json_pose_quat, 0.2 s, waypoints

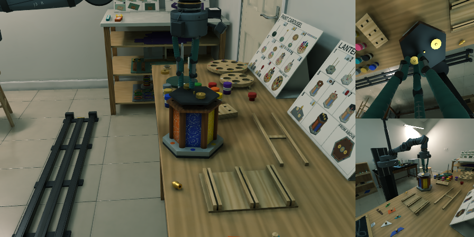R 692 199 1012, 0 0 -100, 42 -91 0, 25. Base. Camera 569 -766 1360, 9 90 -43, 100 -10 0
{"arm": {"position": [0.692, 0.199, 1.012], "rotation": [0.001, 0.976, 0.217, 0.000], "gripper": 0.025}, "base": [0.000, 0.000, 0.000]}

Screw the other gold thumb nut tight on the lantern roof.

{"arm": {"position": [0.693, 0.199, 1.012], "rotation": [0.001, 1.000, -0.008, 0.000], "gripper": 0.019}}
